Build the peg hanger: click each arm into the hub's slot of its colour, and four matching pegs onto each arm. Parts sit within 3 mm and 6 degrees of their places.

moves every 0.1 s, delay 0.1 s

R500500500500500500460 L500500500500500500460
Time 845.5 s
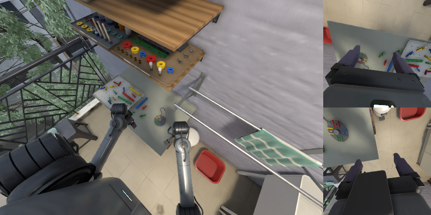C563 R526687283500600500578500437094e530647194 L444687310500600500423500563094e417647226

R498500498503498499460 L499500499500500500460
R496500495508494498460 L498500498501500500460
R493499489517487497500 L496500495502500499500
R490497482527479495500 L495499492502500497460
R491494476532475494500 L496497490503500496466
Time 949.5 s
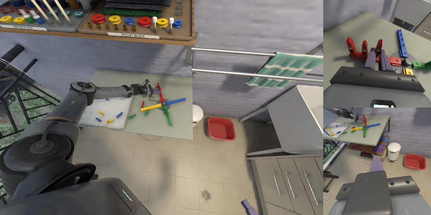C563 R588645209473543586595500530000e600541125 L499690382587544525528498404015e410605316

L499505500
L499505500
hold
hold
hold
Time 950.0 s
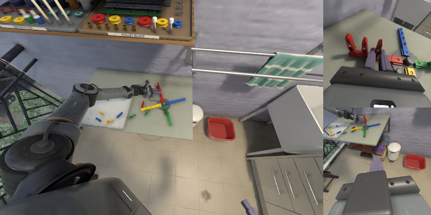C563 R588645209473543586595500530000e600541125 L499692382586544525528498404015e411606316

L500506500
L499512499
L499515498
L498518498
hold
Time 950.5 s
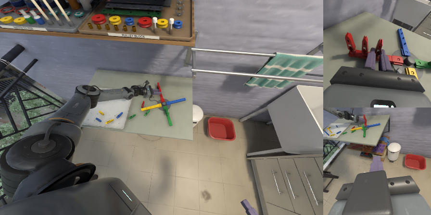C563 R588645209473543586595500530000e601542125 L499693382588541524527498404015e413610315

L498516498
L498509498
L499503498
L499502498
L499501499
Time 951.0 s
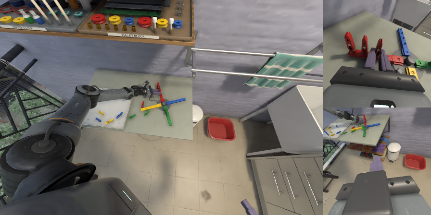C563 R588645209473543586595500530000e600541125 L499693382587543525528499404015e412608316

L500501499
hold
L500501499500500501513
hold
hold
hold
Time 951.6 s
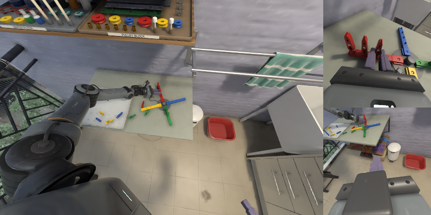C563 R588645209473543586595500530000e600541125 L499693382586544525528499404024e412607316

hold
hold
L498499501
L493497498
L485493495499500500500
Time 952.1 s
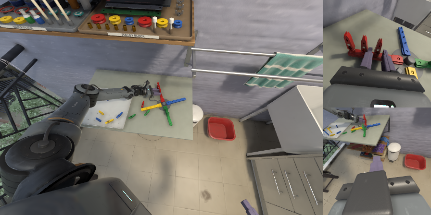C563 R588645209473543586595500530000e600541125 L498693382586544525528499404028e410606316

L475487490496500504500
L466482484492500509500
L455483476485499517500
L446489466479498525500
L441493460476497530500
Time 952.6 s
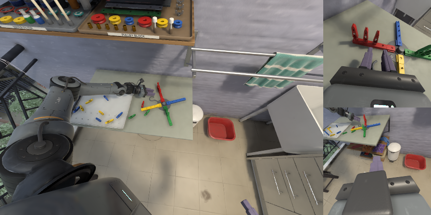C563 R588645209472543586595500530000e600541125 L477685370572568515533486407028e391586315

L439496457475496533500
L438498456476494535500
L437500456478493537500
L436501456481492538500
L438502457483492538500e517500512
